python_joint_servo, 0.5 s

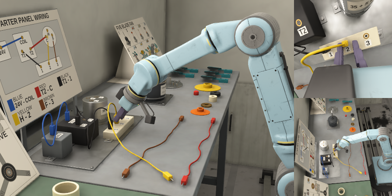R joints 4 15 -5 106 -2 29 -12, 603 -77 52, 57 -7 -82, -15 -99 -2, 22. Torso joints 266. Base. Camera 161 1040 481, 28 -91 -29, -95 -30 0
arm.servo_j([0.071, 0.257, -0.091, 1.845, -0.030, 0.502, -0.203])
arm.gripper.move(0.022)
torso.move(0.266)
base.move(0.000, 0.000, 0.000)

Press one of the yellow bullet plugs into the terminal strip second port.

arm.servo_j([0.056, 0.216, -0.103, 1.816, -0.066, 0.589, -0.197])
